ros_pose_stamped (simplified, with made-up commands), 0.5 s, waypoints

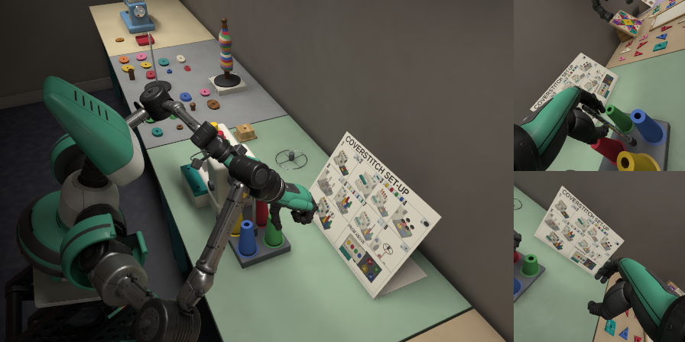R 520 -380 323, 1 0 -100, 100 0 1, 45, tips 15 17 124, 24 77 126, 6 77 125, -10 41 66, -21 40 59. L 533 -139 198, 17 -18 -97, -69 68 -25, 23, tips 15 -28 124, 24 -65 126, 6 -66 125, -10 -40 66, -22 -39 59. Base. Camera 181 -949 1008, 32 71 -63, 91 -41 0
right_pose: {position: {x: 0.5197, y: -0.3796, z: 0.3230}, orientation: {x: 0.708, y: 0.706, z: 0.004, w: 0.003}}
right_gripper: {position: 0.0450}
right_thumb: {thumb_x: 0.0147, thumb_y: 0.0169, thumb_z: 0.1243}
right_index: {index_x: 0.0237, index_y: 0.0770, index_z: 0.1256}
right_middle: {middle_x: 0.0062, middle_y: 0.0767, middle_z: 0.1252}
right_ring: {ring_x: -0.0097, ring_y: 0.0407, ring_z: 0.0663}
right_little: {little_x: -0.0214, little_y: 0.0395, little_z: 0.0592}
left_pose: {position: {x: 0.5329, y: -0.1386, z: 0.1981}, orientation: {x: -0.382, y: 0.915, z: -0.119, w: 0.046}}
left_gripper: {position: 0.0226}
left_thumb: {thumb_x: 0.0148, thumb_y: -0.0279, thumb_z: 0.1244}
left_index: {index_x: 0.0236, index_y: -0.0653, index_z: 0.1256}
left_middle: {middle_x: 0.0064, middle_y: -0.0658, middle_z: 0.1255}
left_ring: {ring_x: -0.0095, ring_y: -0.0405, ring_z: 0.0659}
left_little: {little_x: -0.0216, little_y: -0.0390, little_z: 0.0591}
base: {forward: 0.0000, left: 0.0000, turn_left: 0.000}

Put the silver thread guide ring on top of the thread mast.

right_pose: {position: {x: 0.5196, y: -0.3798, z: 0.3231}, orientation: {x: 0.708, y: 0.706, z: 0.004, w: 0.003}}
right_thumb: {thumb_x: 0.0147, thumb_y: 0.0170, thumb_z: 0.1243}
right_index: {index_x: 0.0239, index_y: 0.0774, index_z: 0.1256}
right_middle: {middle_x: 0.0061, middle_y: 0.0767, middle_z: 0.1252}
right_ring: {ring_x: -0.0097, ring_y: 0.0407, ring_z: 0.0659}
right_little: {little_x: -0.0212, little_y: 0.0395, little_z: 0.0588}
left_pose: {position: {x: 0.5323, y: -0.1383, z: 0.2795}, orientation: {x: -0.382, y: 0.915, z: -0.119, w: 0.046}}
left_thumb: {thumb_x: 0.0147, thumb_y: -0.0280, thumb_z: 0.1244}
left_index: {index_x: 0.0236, index_y: -0.0652, index_z: 0.1256}
left_middle: {middle_x: 0.0063, middle_y: -0.0662, middle_z: 0.1255}
left_ring: {ring_x: -0.0095, ring_y: -0.0405, ring_z: 0.0662}
left_little: {little_x: -0.0215, little_y: -0.0389, little_z: 0.0582}
base: {forward: 0.0000, left: -0.0001, turn_left: 0.000}
